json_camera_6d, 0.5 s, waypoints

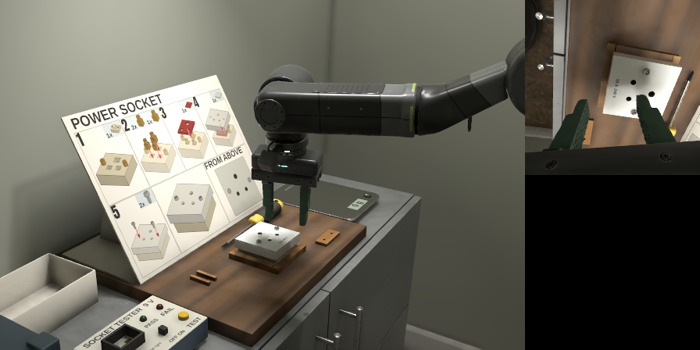R 42 70 1023, 1 89 46, -96 -12 26, 50. Camera 550, 1 -93 -36
{"arm": {"position": [0.042, 0.070, 1.023], "rotation": [-0.285, 0.440, -0.852, -0.959, -0.121, 0.258], "gripper": 0.050}}

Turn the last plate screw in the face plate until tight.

{"arm": {"position": [0.068, 0.060, 1.013], "rotation": [0.528, 0.644, -0.553, -0.813, 0.196, -0.548], "gripper": 0.050}}
